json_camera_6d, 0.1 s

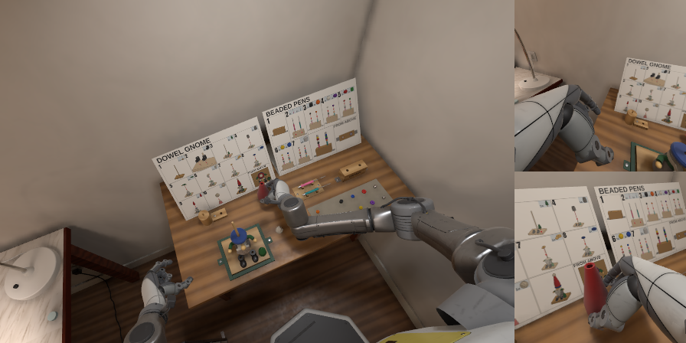R 30 88 1041, -54 27 80, 30 -82 48, 29, tips 13 17 134, 16 78 135, 7 47 70, -11 45 62. L -235 296 761, 41 -6 91, 84 42 -35, 46, tips 12 -8 134, 17 -93 135, 7 -47 80, -11 -44 71. Camera 983, -9 -53 -84
{"right": {"position": [0.030, 0.088, 1.041], "rotation": [-0.785, -0.501, -0.364, 0.301, -0.822, 0.483], "gripper": 0.029, "thumb": [0.013, 0.017, 0.134], "index": [0.016, 0.078, 0.135], "middle": [0.007, 0.047, 0.070], "ring": [-0.011, 0.045, 0.062]}, "left": {"position": [-0.235, 0.296, 0.761], "rotation": [0.357, -0.907, -0.223, 0.838, 0.416, -0.352], "gripper": 0.046, "thumb": [0.012, -0.008, 0.134], "index": [0.017, -0.093, 0.135], "middle": [0.007, -0.047, 0.080], "ring": [-0.011, -0.044, 0.071]}}

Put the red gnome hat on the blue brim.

{"right": {"position": [0.022, 0.088, 0.994], "rotation": [-0.795, -0.484, -0.366, 0.277, -0.826, 0.492], "gripper": 0.015, "thumb": [0.013, 0.029, 0.132], "index": [0.017, 0.067, 0.133], "middle": [0.007, 0.048, 0.068], "ring": [-0.011, 0.046, 0.061]}, "left": {"position": [-0.235, 0.297, 0.761], "rotation": [0.357, -0.907, -0.223, 0.838, 0.416, -0.352], "gripper": 0.046, "thumb": [0.012, -0.008, 0.134], "index": [0.017, -0.093, 0.135], "middle": [0.007, -0.047, 0.079], "ring": [-0.011, -0.044, 0.071]}}
